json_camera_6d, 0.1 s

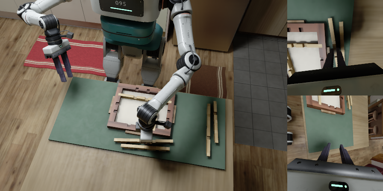R -365 -88 1200, 16 87 46, -36 49 -80, 40. L 12 204 1158, 0 52 85, -3 85 -52, 13. Base. Camera 1132, 0 -52 -85
{"right": {"position": [-0.365, -0.088, 1.200], "rotation": [0.921, 0.034, -0.389, -0.355, 0.485, -0.799], "gripper": 0.040}, "left": {"position": [0.012, 0.204, 1.158], "rotation": [1.000, 0.025, -0.012, -0.027, 0.853, -0.522], "gripper": 0.013}, "base": [0.000, 0.000, 0.000]}

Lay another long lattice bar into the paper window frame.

{"right": {"position": [-0.365, -0.087, 1.200], "rotation": [0.921, 0.034, -0.389, -0.355, 0.486, -0.799], "gripper": 0.040}, "left": {"position": [0.012, 0.198, 1.148], "rotation": [1.000, 0.026, -0.010, -0.027, 0.854, -0.520], "gripper": 0.000}, "base": [0.000, 0.000, 0.000]}
